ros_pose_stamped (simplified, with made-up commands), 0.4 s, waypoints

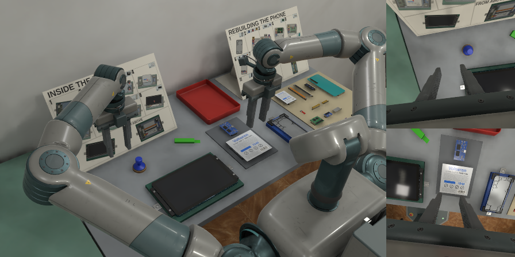R 469 -216 165, 0 0 -100, 0 -100 0, 46. L 617 223 156, -1 0 -100, 0 -100 0, 50. Camera -208 574 1022, 59 -46 -66, -59 -81 3
right_pose: {position: {x: 0.4694, y: -0.2161, z: 0.1653}, orientation: {x: 1.000, y: -0.001, z: -0.002, w: 0.002}}
right_gripper: {position: 0.0463}
left_pose: {position: {x: 0.6170, y: 0.2232, z: 0.1558}, orientation: {x: -1.000, y: -0.001, z: 0.004, w: 0.002}}
left_gripper: {position: 0.0502}

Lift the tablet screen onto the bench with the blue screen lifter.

right_pose: {position: {x: 0.4625, y: -0.2072, z: 0.0691}, orientation: {x: 1.000, y: 0.003, z: 0.000, w: -0.001}}
right_gripper: {position: 0.0245}
left_pose: {position: {x: 0.6376, y: 0.1467, z: 0.0740}, orientation: {x: -1.000, y: -0.001, z: 0.001, w: -0.001}}
